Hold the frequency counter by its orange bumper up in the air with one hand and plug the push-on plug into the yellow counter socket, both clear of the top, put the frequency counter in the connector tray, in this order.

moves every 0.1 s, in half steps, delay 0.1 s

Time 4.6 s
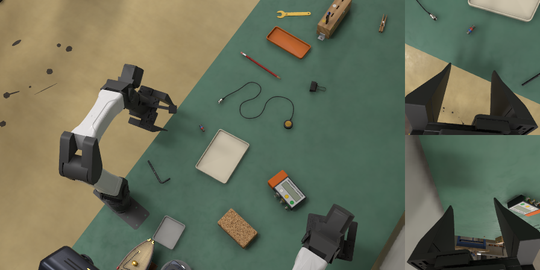C566 R540865316528588538404522519075 L423870417537592512457528414075

hold
R493502511496496499500 L509502509506512503500
R480506530488492498500 L521508525513528510485
R468512548478484497500 L532514532520556519500
R457514567468476496500 L538518537529586528485
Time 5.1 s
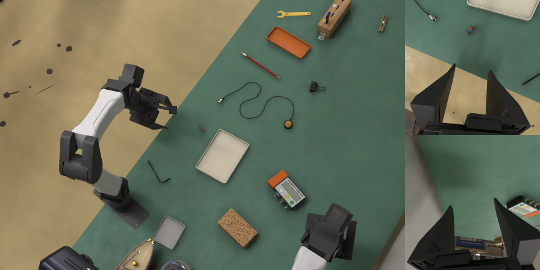C566 R539866317527589537404522517075 L424870417536593511454528416060

R452512577465470494500 L541518539532606532500
R450510580463464491500 L541518539534614533490
R445510582463460491500 L541520539530616534500
R445512582463458493500 L544520538526614534500
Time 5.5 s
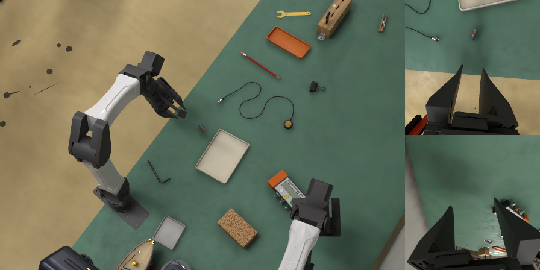C566 R532869328523592530403525500075 L431872423531595510425531441035

R443514582464458495500 L544522538524612531500
R442514579464456499500 L542520538520612531500
R440516575464456501500 L540520537518612531500
R436514573463454503500 L540520537516612532500
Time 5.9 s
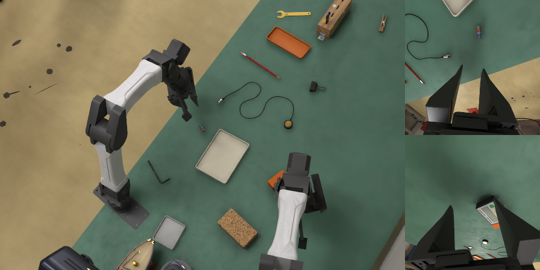C566 R522871344519596520406524475075 L441874430523597509403524494035

R435516568461454505500 L540520537514612532500
R435514566459454505500 L540520535510612534500
R435520570461454505500 L549524540512608530500
R435524581465456506500 L564532552515602524500
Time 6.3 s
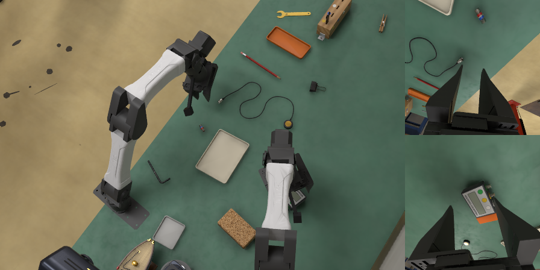C566 R514873358515598512413519455075 L450875438517598509409512541035

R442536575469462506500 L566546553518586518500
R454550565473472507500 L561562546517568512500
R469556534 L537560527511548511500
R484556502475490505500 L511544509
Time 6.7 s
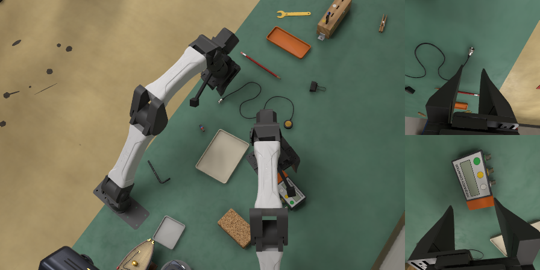C566 R506876373512599508421515441075 L460880445515598512430502572035

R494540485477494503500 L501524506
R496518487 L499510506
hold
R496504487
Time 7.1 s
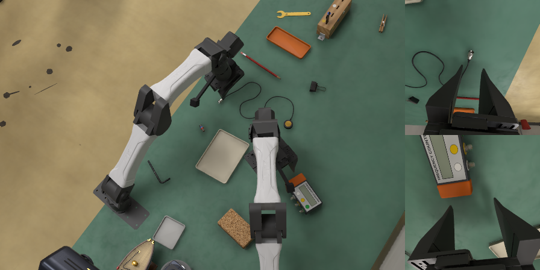C566 R505882374512599502422511439075 L461884446513598512437499577035

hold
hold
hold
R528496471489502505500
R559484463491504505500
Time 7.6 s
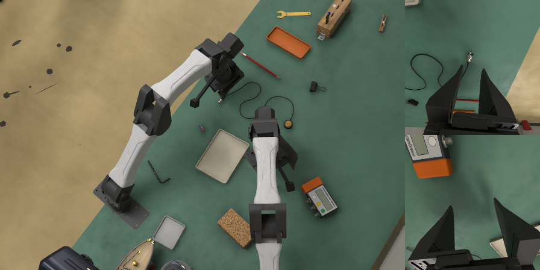C566 R505881375512599504422511439075 L461885445513599511437499578035

R586480458491506507500
R606482459493508507500
R612484476499510508500
R601496484499508506500
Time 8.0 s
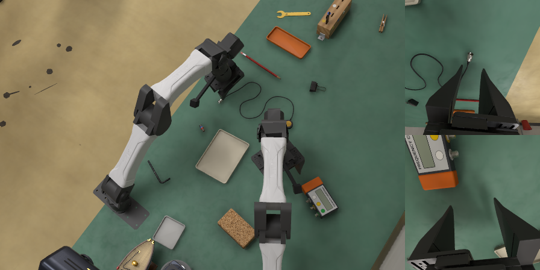C566 R514883372510599499420507441075 L461885446513599511437499578035

R574500489499506506500
R551500496
hold
R511512491
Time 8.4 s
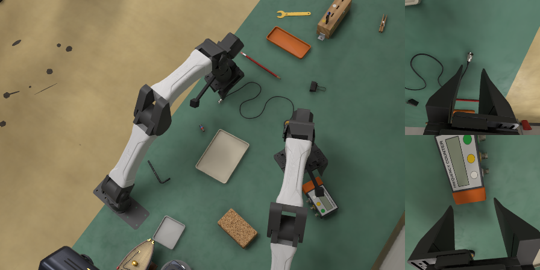C566 R528882371509600501416508446075 L461885446513599511437499578035

hold
hold
R506534485488500500500 L510514499500506500500
R512548481486502496500 L518532498498508500500
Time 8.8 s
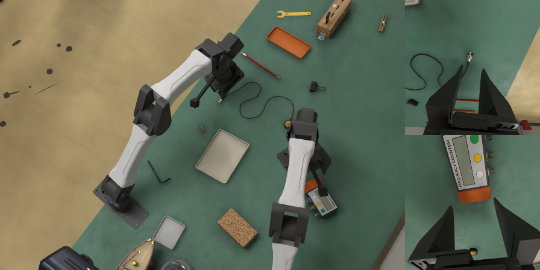C566 R529882371509600502416509446075 L461885446513599511437499578035

R516546488493504495500 L523550497496510499500
R517540492499504494500 L523566495496510499500
R518528502 L521574493494510501500
R517518506 L514574488
